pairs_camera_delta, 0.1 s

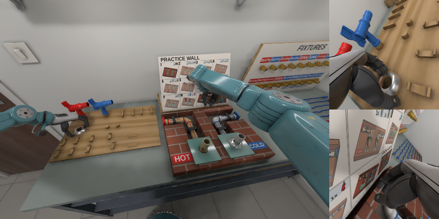R 251 -36 638, 3 74 67, 96 -21 19, 11, tips 16 34 124, 24 60 125, 7 60 125. L -461 108 593, 1 73 68, -48 60 -64, 66, tips 15 -6 124, 24 -87 126, 6 -87 125. Base. Head 0 43. Camera 507, 0 -73 -68

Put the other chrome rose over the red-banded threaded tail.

R: position x=+0 y=+0 z=+0 grip=+1 thumb thumb_x=+0 thumb_y=+0 thumb_z=+0 index index_x=+0 index_y=+0 index_z=+0 middle middle_x=+0 middle_y=-1 middle_z=+0 | L: position x=+0 y=+0 z=+0 rotation rx=-0.2 ry=+0.0 rz=+0.0 grip=-8 thumb thumb_x=+0 thumb_y=-5 thumb_z=+0 index index_x=+0 index_y=+4 index_z=+0 middle middle_x=+0 middle_y=+5 middle_z=+0 | base forward=+0 left=+0 turn_left=+0.0
